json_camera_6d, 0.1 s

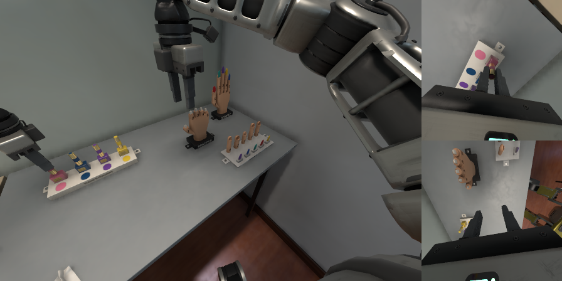R -70 -104 362, 0 76 65, 72 45 -53, 44. L -477 70 405, 1 75 66, -83 -36 42, 13. Base. Head -16 41. Camera 404, 0 -76 -65
{"right": {"position": [-0.070, -0.104, 0.362], "rotation": [0.695, -0.467, 0.547, 0.719, 0.454, -0.526], "gripper": 0.044}, "left": {"position": [-0.477, 0.070, 0.405], "rotation": [-0.558, 0.549, -0.622, -0.830, -0.363, 0.425], "gripper": 0.013}, "base": [0.000, 0.000, 0.000], "head": [-0.278, 0.709]}

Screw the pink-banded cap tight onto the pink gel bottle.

{"right": {"position": [-0.070, -0.104, 0.362], "rotation": [0.695, -0.468, 0.546, 0.719, 0.454, -0.526], "gripper": 0.044}, "left": {"position": [-0.478, 0.072, 0.406], "rotation": [-0.903, 0.282, -0.325, -0.430, -0.590, 0.684], "gripper": 0.000}, "base": [0.000, 0.000, 0.000], "head": [-0.277, 0.709]}
